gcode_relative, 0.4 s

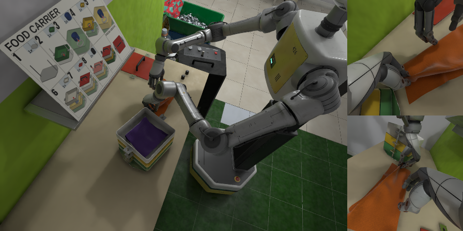R 639 -117 885, -14 8 -99, 38 92 2, 43, tips 14 21 134, 25 81 135, 7 81 135, -11 81 131. L 645 51 865, -24 8 -97, -92 30 25, 0, tips 17 -41 135, 25 -54 136, 5 -52 136, -11 -51 132. Base. Camera 612 706 1817, -7 -55 -83, -99 -8 14

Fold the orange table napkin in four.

T1 G91 G1 X-1.0 Y-10.7 Z1.1 A-1.5 B-0.5 C-13.8 S35.7
T1 M100 (thumb) -0.2 2.6 -0.5
T1 M100 (index) 0.0 -2.5 0.0
T1 M100 (middle) 0.0 -1.5 0.0
T2 G91 G1 X-2.8 Y0.1 Z-8.0 A-1.9 B-5.2 C0.1 S0.0
